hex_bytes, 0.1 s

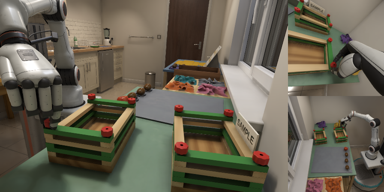R -241 217 419, 1 100 0, 75 0 -66, 11, tips 18 42 177, 24 85 179, 9 63 99, -14 59 87, -31 58 79. Base. Camera 347, 1 32 95, 100 -4 0

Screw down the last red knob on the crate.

800800800800800800FFF7F37A68157E9857814800800800800800800800800800800800800
